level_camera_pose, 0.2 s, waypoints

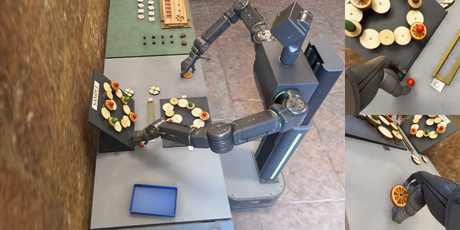R 97 1254 1242, 0 100 0, -82 0 -57, 40, tips 13 3 97, 12 76 98, 5 36 63, -8 34 56, -18 33 50. L -147 1218 749, 0 100 0, 96 0 -26, 30, tips 13 -18 104, 20 -61 106, 5 -60 105, -9 -34 55, -18 -33 50. Base. Camera 1259, 0 80 60, 100 -1 0
R524813560500600500418500443040t500500500i500500500m500500500r500500500l500500500 L463805437500600500596500474030t500500500i500500500m500500500r500500500l500500500 B500500500

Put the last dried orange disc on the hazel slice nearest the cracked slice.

R524814561500600500418500443036t500505494i500495494 Ll500501499
